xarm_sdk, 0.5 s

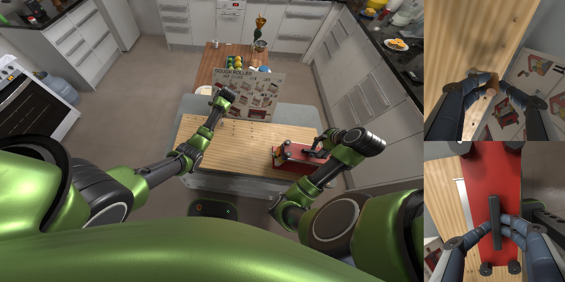R 432 -437 1078, 0 0 -100, -100 5 0, 9, tips 0 -11 144, 12 16 146, -12 16 146. L 675 22 982, -1 0 -100, 96 29 -1, 11, tips 0 14 144, 12 -15 147, -12 -14 146. Base. Head 8 62. Camera 99 5 1696, 46 6 -88, 13 -99 0
right.set_servo_cartesian([432.4, -436.8, 1078.4, 179.8, -0.1, -93.2])
right.set_gripper_position(62)
right.move_thumb(0.0, -10.7, 144.1)
right.move_index(11.5, 15.7, 146.3)
right.move_middle(-11.5, 15.5, 146.1)
left.set_servo_cartesian([674.8, 22.3, 981.7, -179.7, -0.1, 106.9])
left.set_gripper_position(76)
left.move_thumb(0.0, 14.0, 144.5)
left.move_index(11.5, -15.2, 146.7)
left.move_middle(-11.5, -13.5, 146.4)
base.move(0.0, 0.0, 0.0)
head.move(7.6, 61.9)

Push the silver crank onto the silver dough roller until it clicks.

right.set_servo_cartesian([432.5, -435.7, 1079.4, 179.9, 0.0, -93.1])
right.set_gripper_position(0)
right.move_thumb(0.0, 19.5, 123.9)
right.move_index(11.5, -11.4, 132.7)
right.move_middle(-11.5, -11.4, 132.5)
left.set_servo_cartesian([672.3, 5.7, 972.2, -180.1, 0.4, 88.5])
left.set_gripper_position(0)
left.move_thumb(0.0, -6.8, 134.6)
left.move_index(11.5, 3.6, 138.7)
left.move_middle(-11.5, 4.2, 138.6)
base.move(0.0, -0.1, 0.0)
